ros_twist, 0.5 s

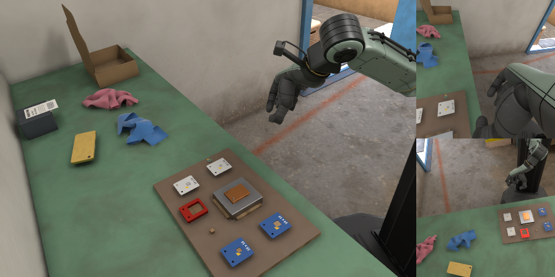R 430 -67 188, 47 9 -88, -21 -95 -21, 28, tips 21 24 132, 22 89 133, 8 53 89, -13 48 79. Camera 651 558 657, -7 -78 -62, -98 18 -11

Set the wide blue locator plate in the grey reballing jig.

twist: {linear: {x: 0.044, y: 0.184, z: -0.084}, angular: {x: 0.23, y: 0.26, z: 0.56}}
gripper: {position: 0.031}
thumb: {thumb_x: 0.001, thumb_y: -0.010, thumb_z: -0.002}
index: {index_x: -0.001, index_y: 0.009, index_z: -0.002}
middle: {middle_x: 0.000, middle_y: 0.000, middle_z: 0.007}
ring: {ring_x: 0.000, ring_y: -0.001, ring_z: 0.005}
